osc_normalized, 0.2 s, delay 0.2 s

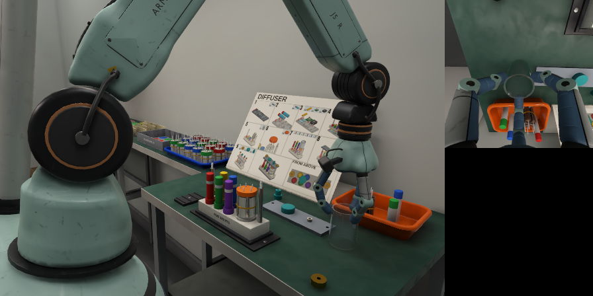R 401 -160 80, 1 0 -100, 51 86 1, 47, tips 0 -31 146, 27 16 146, -28 16 146. Base. Camera -169 -441 360, 63 73 -25, 76 -65 0

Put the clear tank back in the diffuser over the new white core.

[-0.059, 0.223, 0.210, -0.001, -0.001, 0.087, 0.55, 0.000, 0.000, 0.000, 0.000, 0.000, 0.000, 0.000, 0.000, 0.000, 0.000, 0.000, 0.000]
